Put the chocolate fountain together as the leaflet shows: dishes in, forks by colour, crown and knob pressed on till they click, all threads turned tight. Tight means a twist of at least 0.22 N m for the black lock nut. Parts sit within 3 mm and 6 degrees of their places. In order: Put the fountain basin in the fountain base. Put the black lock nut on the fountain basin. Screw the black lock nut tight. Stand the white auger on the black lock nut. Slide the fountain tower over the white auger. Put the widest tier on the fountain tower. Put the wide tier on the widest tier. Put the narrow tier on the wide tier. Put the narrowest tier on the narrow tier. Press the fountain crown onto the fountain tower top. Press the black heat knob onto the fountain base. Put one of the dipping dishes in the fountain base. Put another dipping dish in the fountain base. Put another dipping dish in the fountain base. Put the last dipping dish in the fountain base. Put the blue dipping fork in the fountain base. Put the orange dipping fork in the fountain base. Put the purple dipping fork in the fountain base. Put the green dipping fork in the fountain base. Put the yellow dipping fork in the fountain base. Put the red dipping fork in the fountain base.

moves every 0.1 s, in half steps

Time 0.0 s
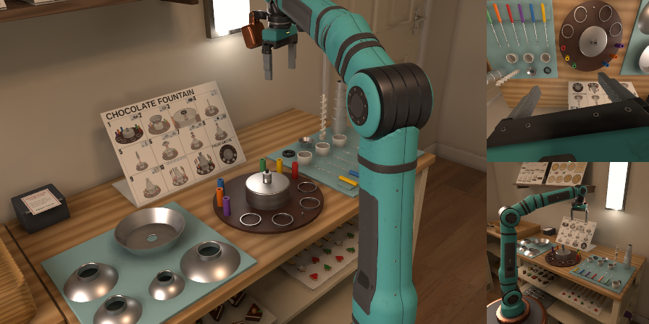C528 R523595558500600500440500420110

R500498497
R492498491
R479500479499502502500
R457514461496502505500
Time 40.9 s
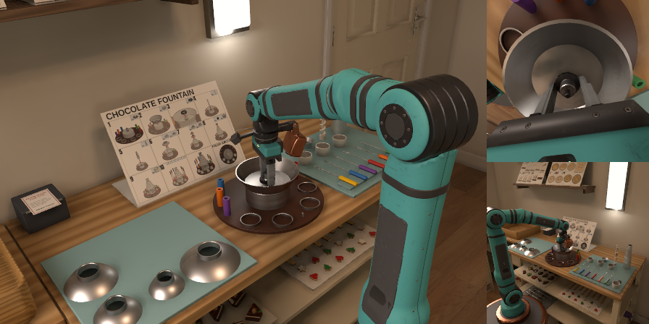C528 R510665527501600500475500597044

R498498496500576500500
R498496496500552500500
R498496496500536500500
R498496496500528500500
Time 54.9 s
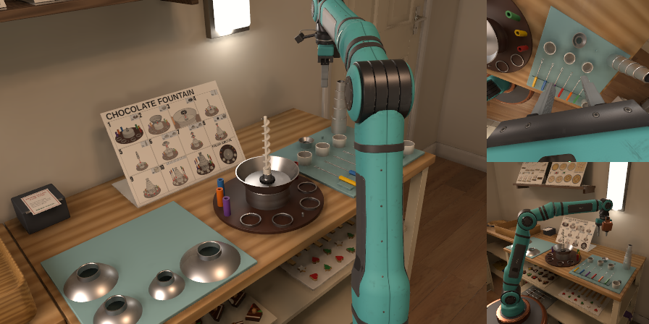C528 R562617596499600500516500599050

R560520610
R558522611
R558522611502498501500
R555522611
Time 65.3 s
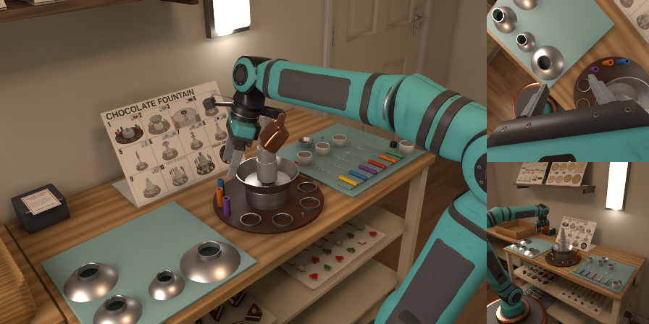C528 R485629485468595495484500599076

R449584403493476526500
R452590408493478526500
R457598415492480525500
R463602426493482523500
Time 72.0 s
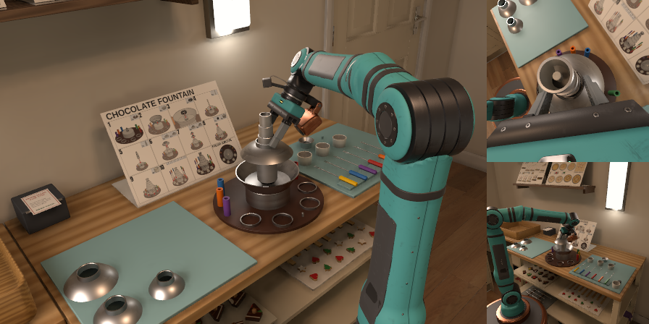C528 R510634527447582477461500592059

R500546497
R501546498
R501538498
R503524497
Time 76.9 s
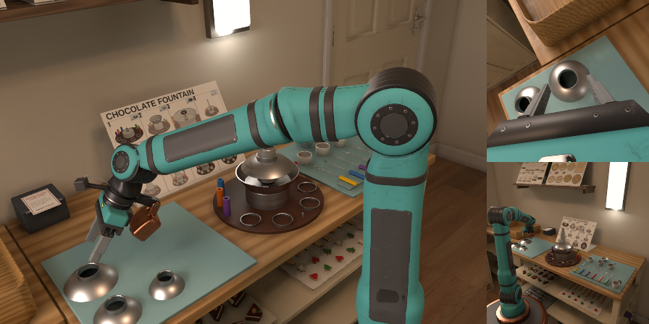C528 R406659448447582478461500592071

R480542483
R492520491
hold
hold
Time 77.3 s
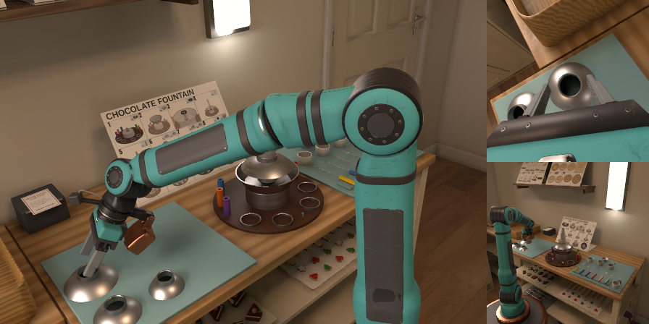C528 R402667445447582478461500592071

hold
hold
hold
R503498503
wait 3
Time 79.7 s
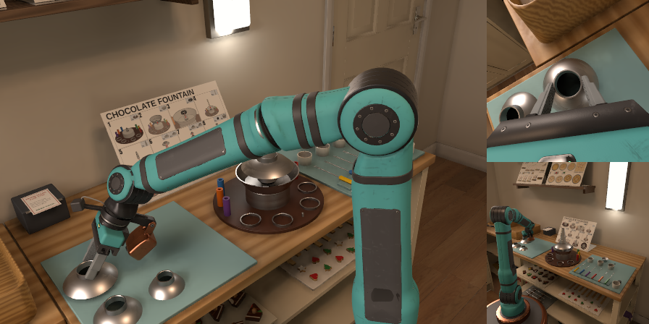C528 R402671445447582478461500592052

R540406530
R559400545
R572404552
R579410558
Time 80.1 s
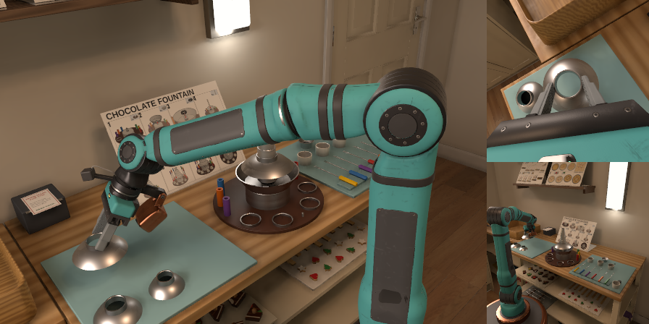C528 R411653452447582478461500592052

R584414562
R584418565
R587424567
R590426567
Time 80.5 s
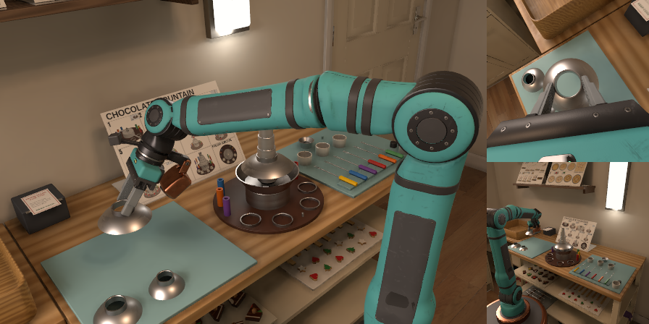C528 R426639463447582477461500592052

R591428569
R591432569
R593434570
R593436570
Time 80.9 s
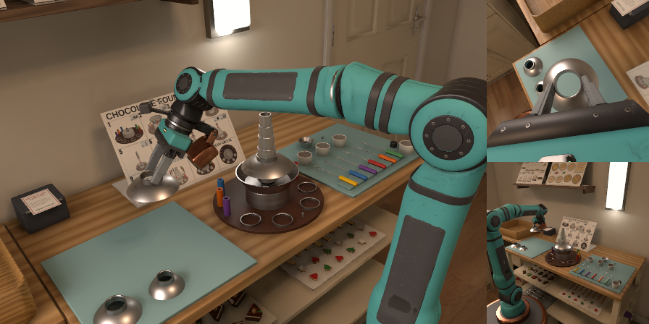C528 R442626476447582477461500592052

R594440571
R596442572
R599444572
R597446574
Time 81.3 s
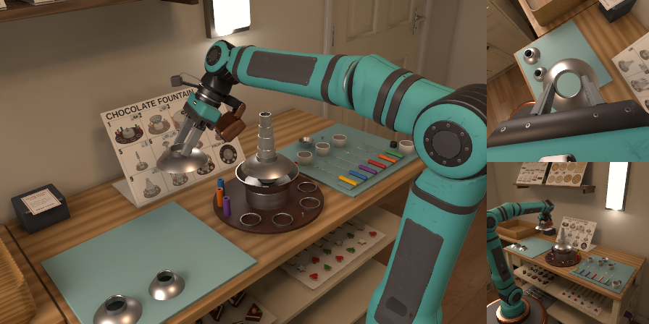C528 R459616489447582477461500592052

R597448574
R599452575
R601454576
R601458576
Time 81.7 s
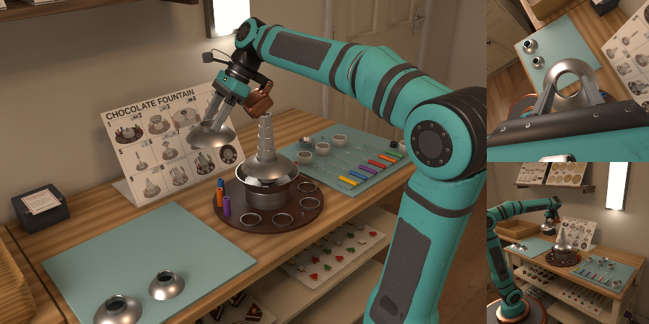C528 R475608501447582478461500592052

R603462576
R603468576
R604474579
R601484576
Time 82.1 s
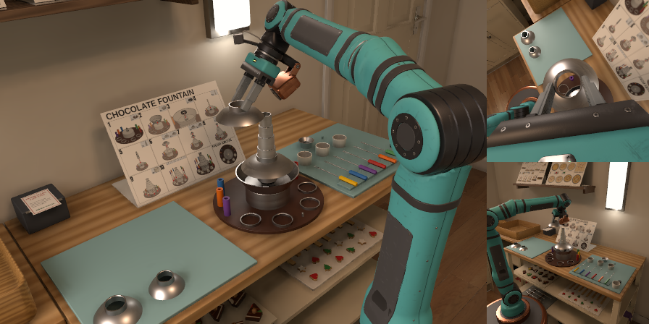C528 R495601516447582478461500592052

R593494570
R570510553
R546520535
R522518517
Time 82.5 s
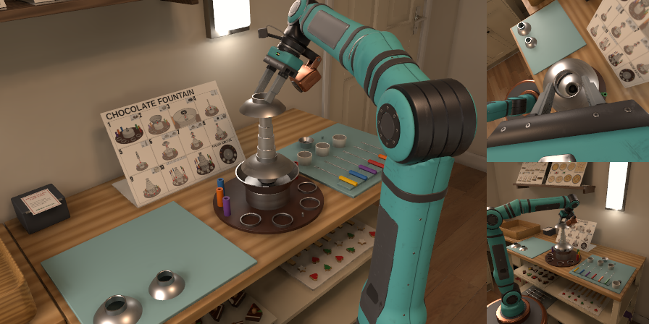C528 R509602527447582478461500592052

hold
hold
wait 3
R501498496
R500498494
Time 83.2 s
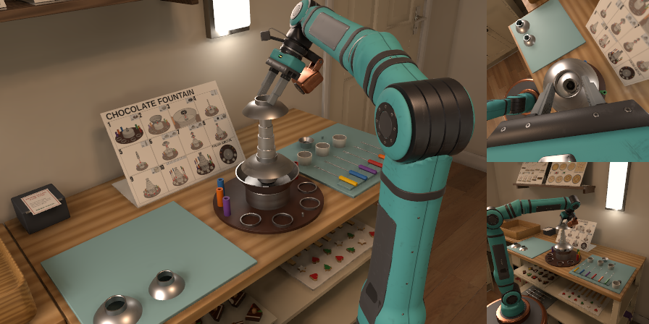C528 R510603528447582478461500592052

hold
hold
hold
R500516497
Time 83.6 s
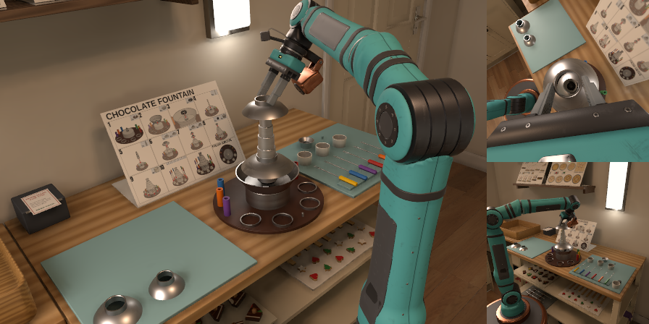C528 R510603527447582478461500592052

R500536497
R500564497
R501580496
R503586497
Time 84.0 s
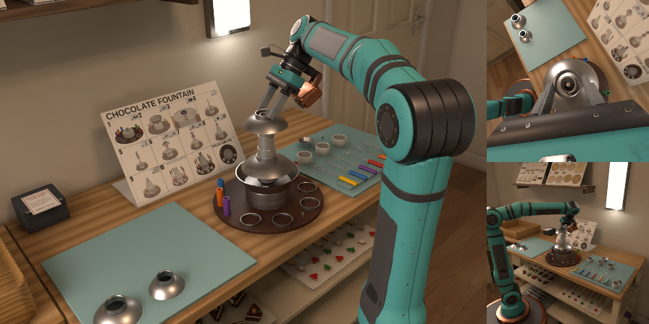C528 R510615527447582477461500592052

R503578497
R501560498
R500544497
R500540497
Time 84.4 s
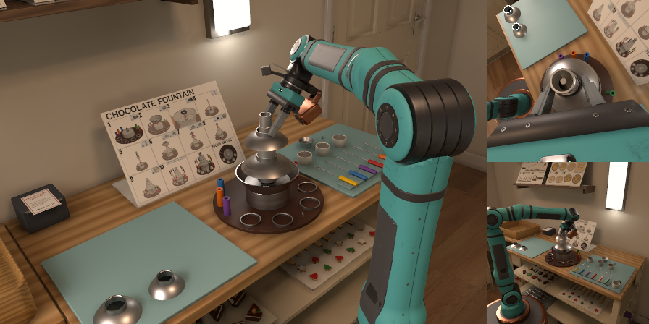C528 R510627527447582477461500592052

R501542496
R503542497
R501536498
R501524498
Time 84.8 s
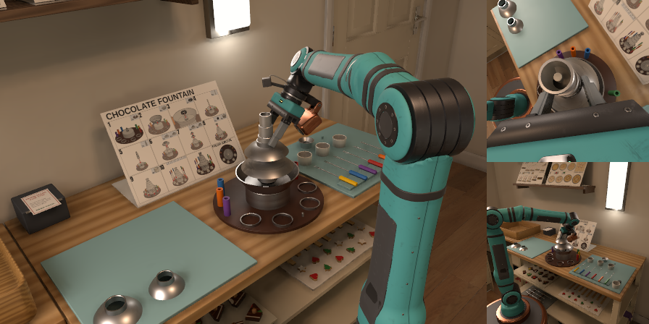C528 R510634527447582477461500592052

hold
hold
hold
R500498497500500500512
hold
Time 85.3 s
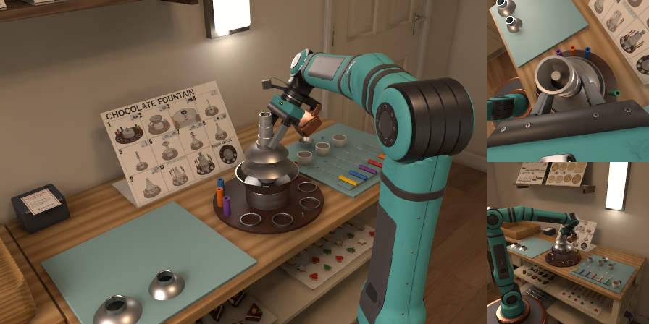C528 R510635527447582478461500592056

hold
hold
R506486500
R516468503
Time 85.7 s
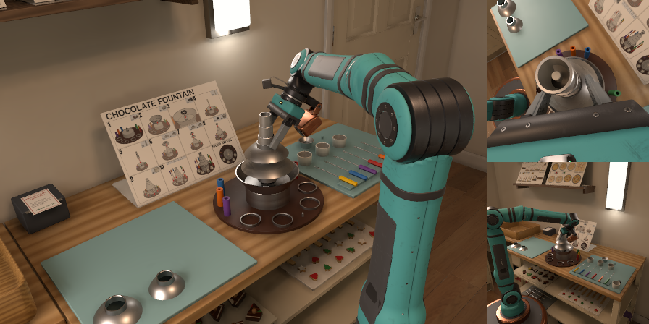C528 R510634528447582477461500592064

R520442504501498498500
R519416503
R510394498502496494500
R499380489504494493500
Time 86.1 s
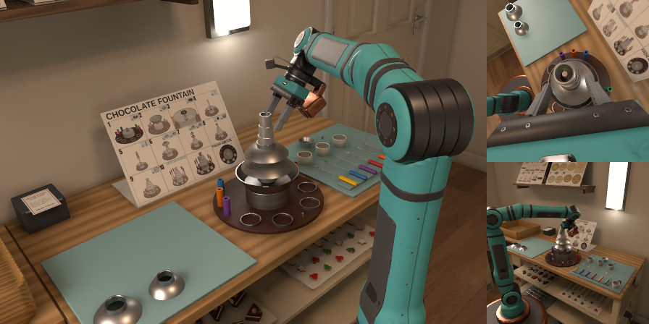C528 R513619528449583478460500592064

R487376473504492493500
R473382458504490493500
R457400439505490491500
R440426419504490490500
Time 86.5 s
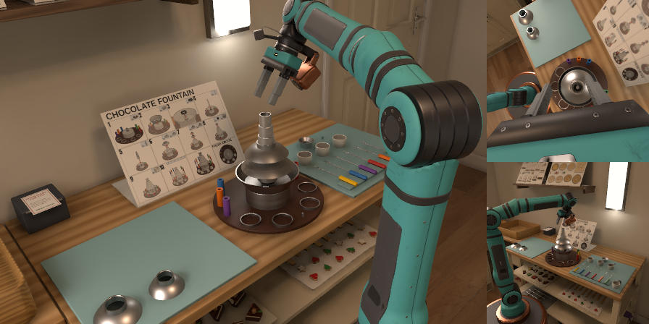C528 R507599521455587477455500589064

R429456404505488491500
R423484399506488490500
R422508398506488490500
R422526398506488490500
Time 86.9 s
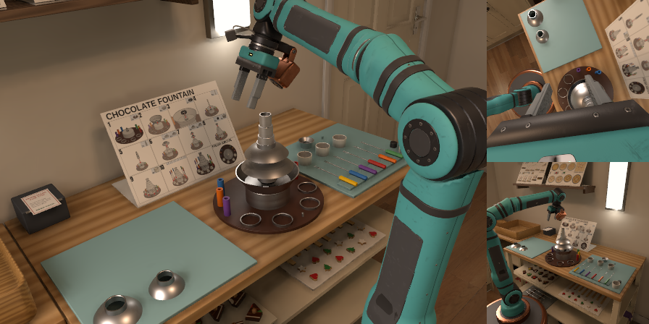C528 R495597505462590478449500586064

R425540400506488490500
R425546403506488490500
R428554406508488488500
R427558407509488489500
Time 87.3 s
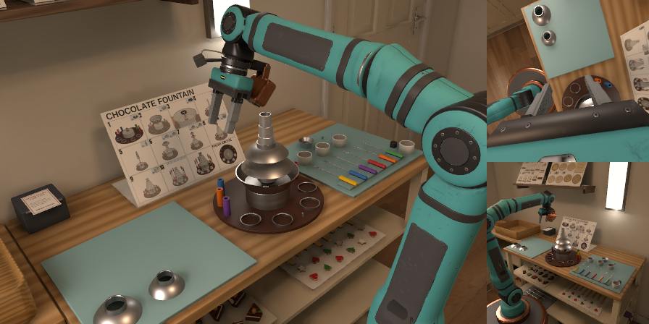C528 R480606486472594480442500582064

R428562409509488489500
R430564410508488491500
R431568411508486491500
R431568414508486491500
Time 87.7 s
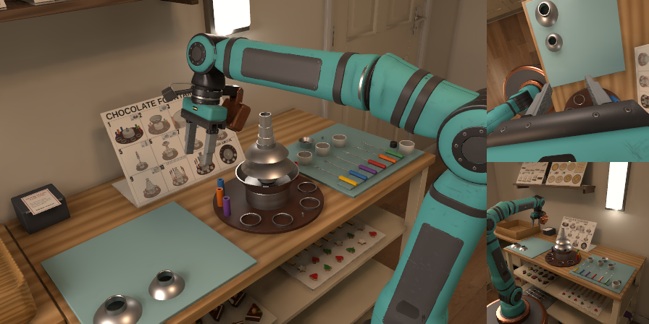C528 R467618470480597483436500577064

R431572414509488489500
R431572414509488489500
R433574416508488491500
R433576416508488491500
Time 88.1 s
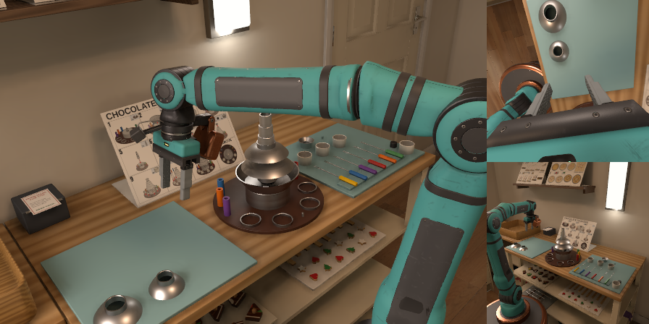C528 R455631455488598488430500572064

R434578417509488492500
R433578418509488492500
R433578418508488494500
R435580420508490494500
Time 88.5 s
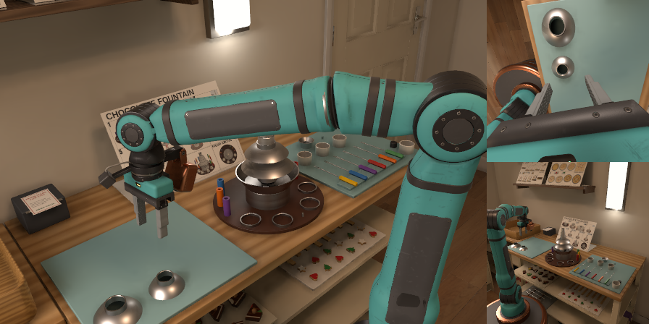C528 R443645441494600493425500567064

R436580418508490494500
R436582421507490492500
R438580422505490494500
R441578428505492494500
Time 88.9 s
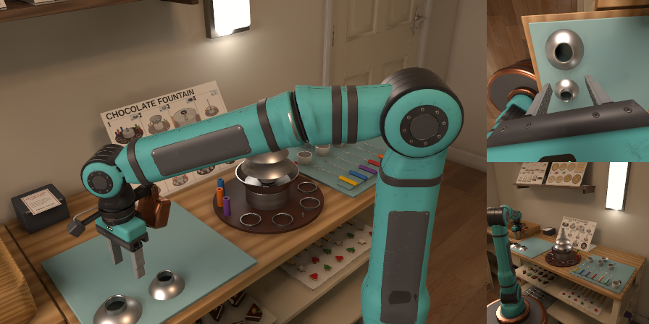C528 R431659427499600498422500562064

R450568438505494497500
R464556456504496498500
R480536472
hold
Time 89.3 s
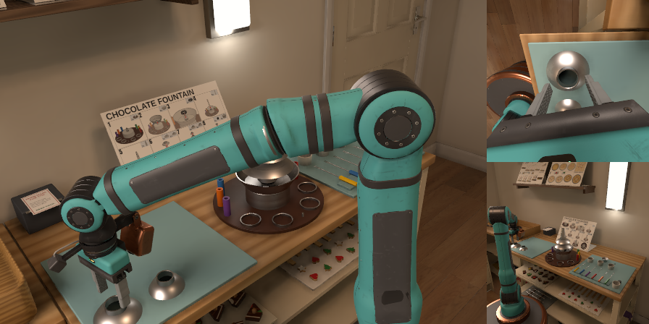C528 R424669419500600500420500560064

hold
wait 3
R503498503
hold
R503498503
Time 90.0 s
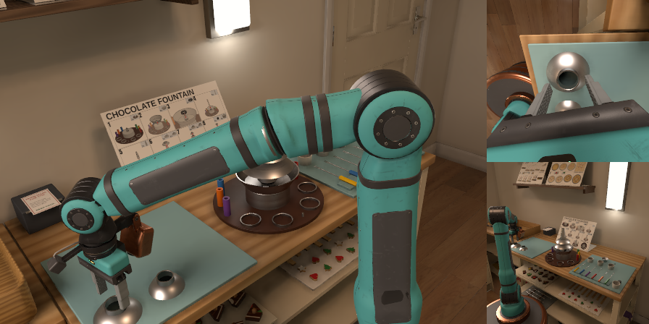C528 R424669419500600500420500560064

hold
hold
R503508500
R503520500
R502526501
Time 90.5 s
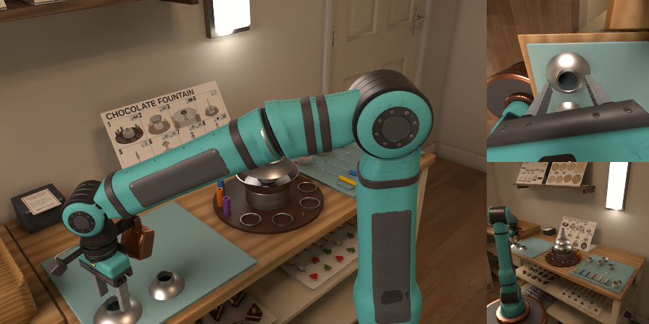C528 R424671419500600500420500560064

R502524501
R503518500
R504510501
hold
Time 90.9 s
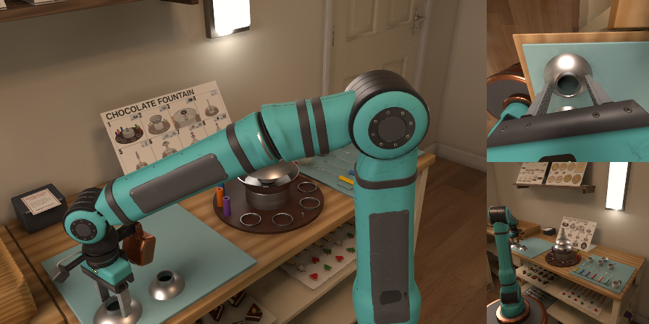C528 R425675419500600500420500560064

R502500501
hold
R503498500500500500472
hold
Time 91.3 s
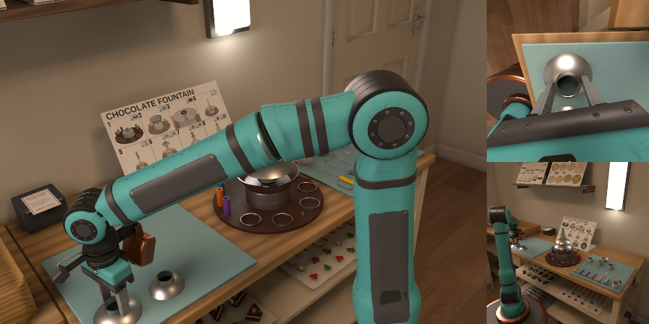C528 R425675419500600500420500560046

R503496500
hold
R502486501
R502468501
R509448511
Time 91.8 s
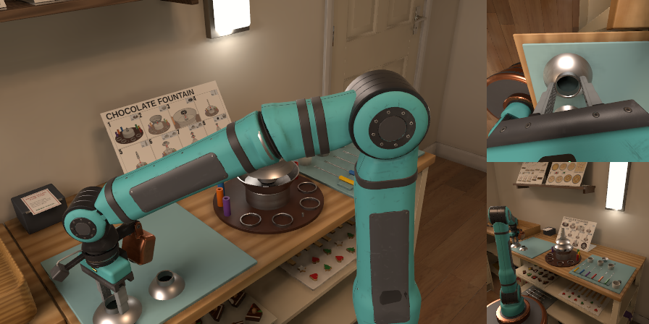C528 R424673419500600500420500560046

R525436527
R540426548
R556418567
R564416579
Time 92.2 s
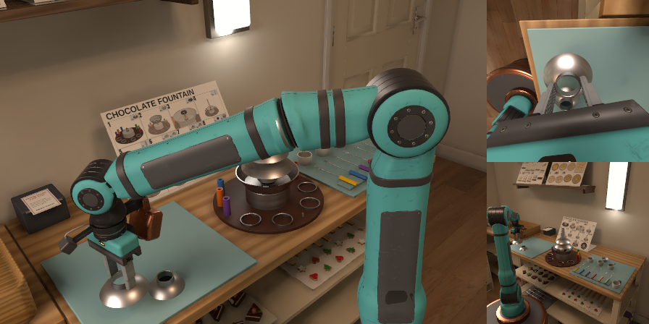C528 R429663425500600500420500560046

R568418583
R569420586
R570422587
R572424588
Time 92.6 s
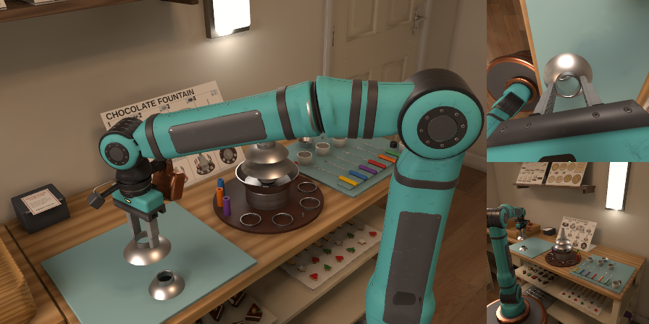C528 R441648440500600499420500560046

R573426590
R575428591
R575432591
R576432592
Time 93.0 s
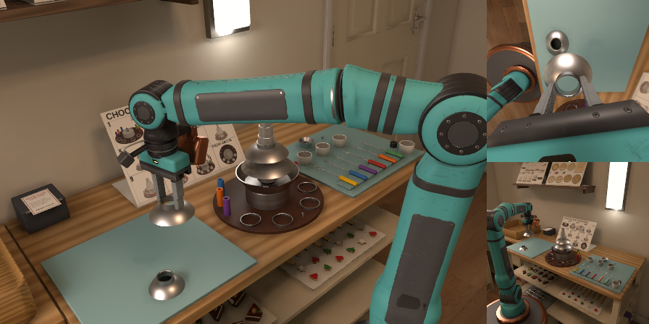C528 R455634458500600499420500560046

R576434592
R576436595
R576438595
R576442595
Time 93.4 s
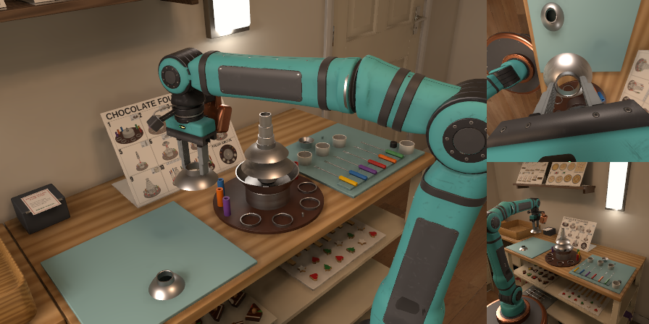C528 R467624473499600499420500560046

R578442596
R578444596
R579446598
R579450598
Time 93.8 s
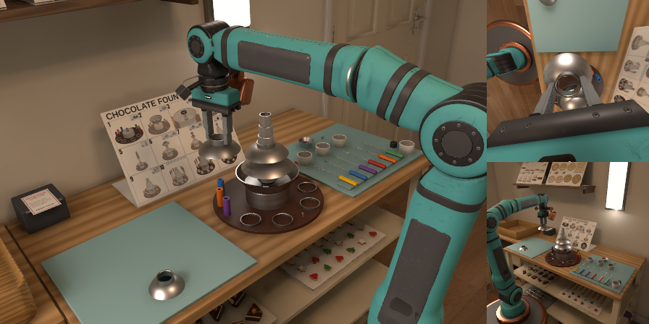C528 R482612492499600499420500560046

R580454601
R581458602
R581462602
R582470600
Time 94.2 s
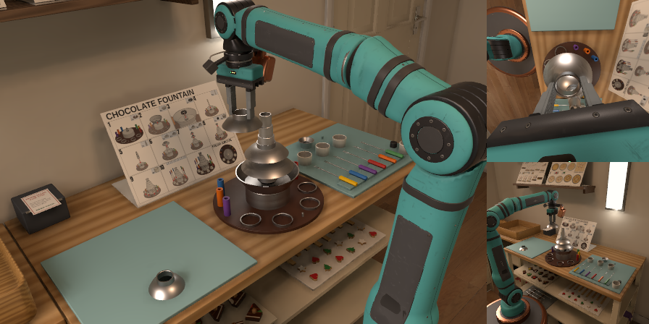C528 R496605510499600499420500560046

R579480598
R566494583
R548512560
R528516535
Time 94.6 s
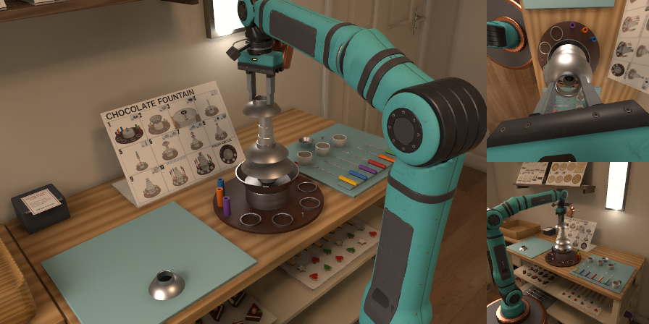C528 R508603524499600499420500560046

R514512515
hold
hold
hold
hold
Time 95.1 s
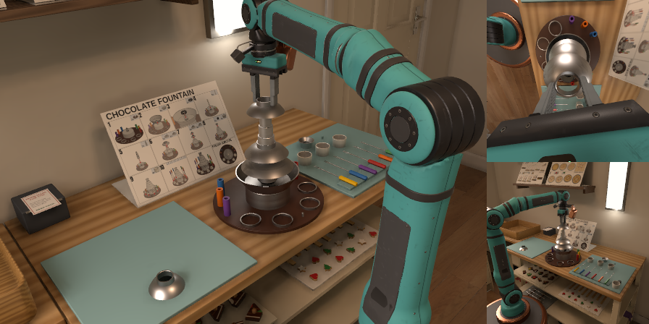C528 R510605528500600500420500560046

hold
R500498497
hold
R500498494
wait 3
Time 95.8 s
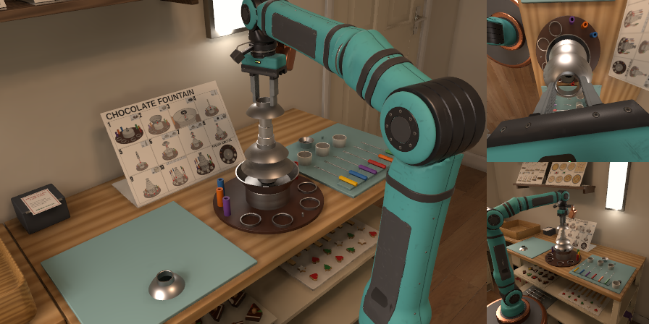C528 R510605527500600500420500560046

R501514498
R501534498
R501554498
R501564498
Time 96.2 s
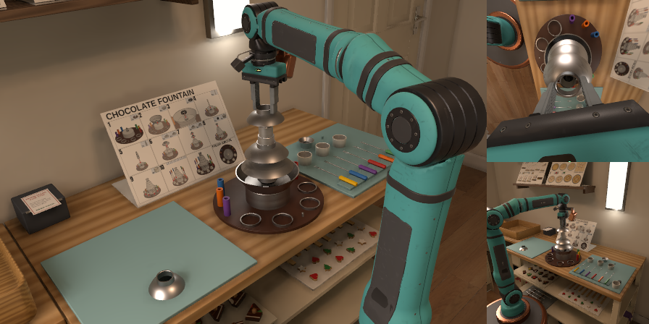C528 R510612527500600500420500560046

R501558498
R501546498
R501538498
R501538496
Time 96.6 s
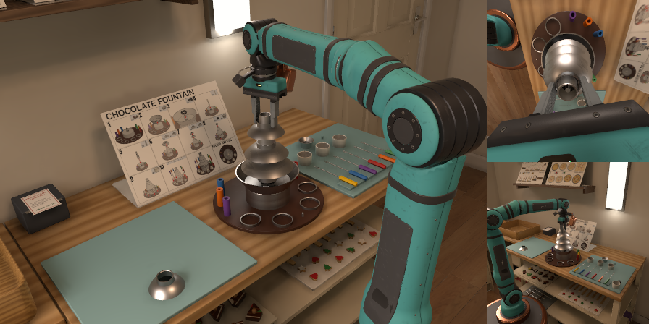C528 R510621528500600500420500560046

R500538497
R500534497
R501520498
hold
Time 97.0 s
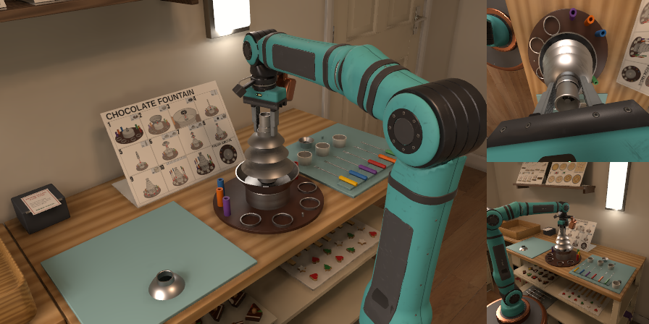C528 R510627528500600500420500560046

hold
hold
hold
R500498497500500500512
hold
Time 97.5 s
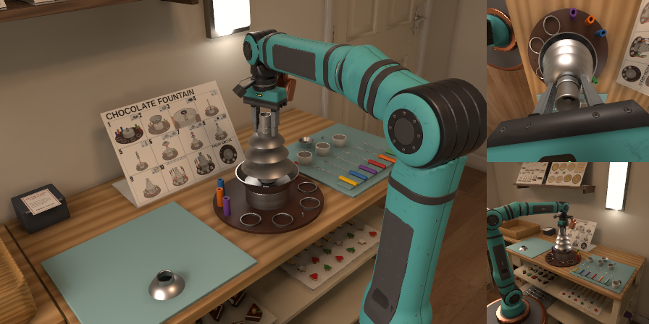C528 R510627527500600500420500560057

hold
R501498498
R501490498
R501476498
R493466486
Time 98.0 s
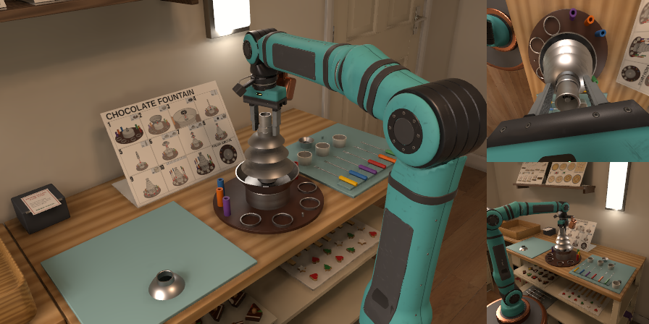C528 R510626527500600500420500560058

R479468466
R462478440
R446492419
R435504404
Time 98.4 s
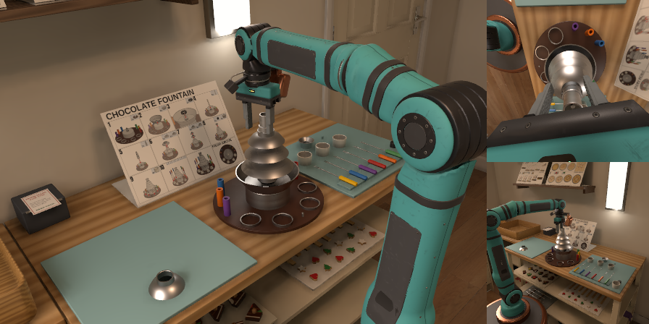C528 R504622519500600500420500560058

R430514397
R430522397
R430526397
R432530399
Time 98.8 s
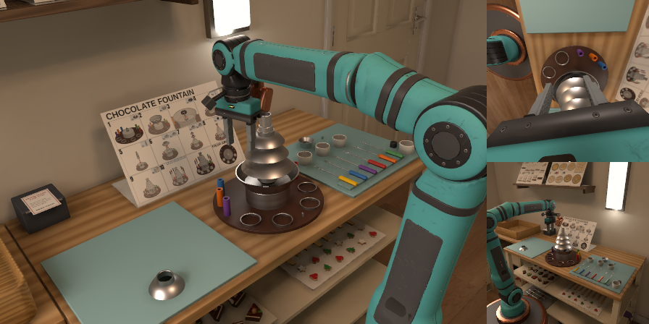C528 R491625501501600501420500560058

R432536399
R432540401
R433544400
R433546403
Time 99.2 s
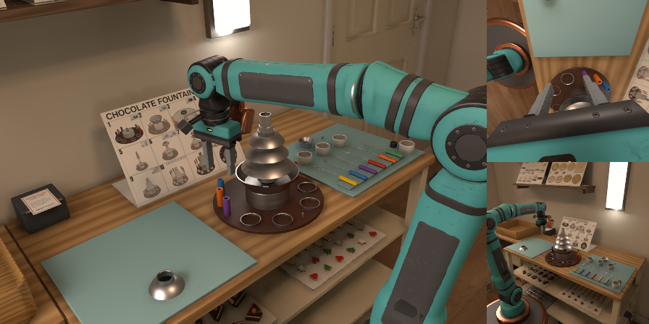C528 R479632483501600501420500560058

R433550403
R435552404
R436556405
R437558408
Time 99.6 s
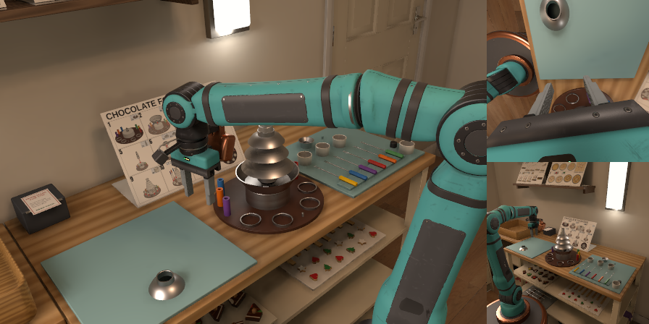C528 R467642466501600501420500560058

R438562409
R440566414
R443572413
R447576420
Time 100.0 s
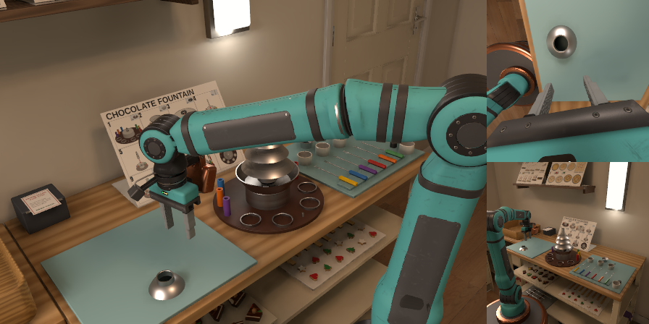C528 R457652452501600501420500560058

R451578428
R462570446
R476558463
R489540480
